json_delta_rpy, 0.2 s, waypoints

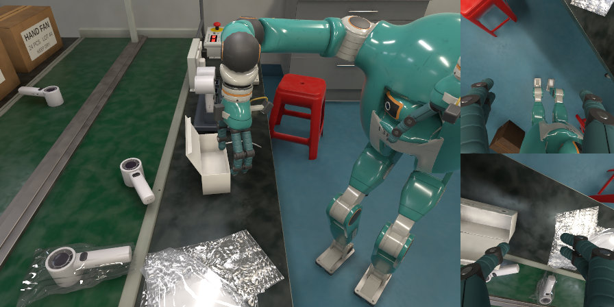R 615 -203 182, 10 -1 -100, 34 94 3, 78, tips 0 -52 146, 12 43 147, -12 43 147. L 424 128 275, 0 0 -100, 0 -100 0, 126, tips 0 75 145, 12 -74 147, -12 -74 147. Camera 997 194 637, -54 -56 -63, -72 69 0

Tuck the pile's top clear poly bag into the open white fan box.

{"right": {"position": {"x": 25.0, "y": 33.0, "z": -24.0}, "rotation": {"roll": 0.4, "pitch": -1.0, "yaw": -2.5}, "grip": 0.51, "thumb": {"thumb_x": 0.0, "thumb_y": 8.0, "thumb_z": 0.0}, "index": {"index_x": 0.0, "index_y": -5.0, "index_z": 0.0}, "middle": {"middle_x": 0.0, "middle_y": -5.0, "middle_z": 0.0}}, "left": {"position": {"x": -5.0, "y": 40.9, "z": 0.0}, "rotation": {"roll": 0.2, "pitch": 0.2, "yaw": 0.0}}}
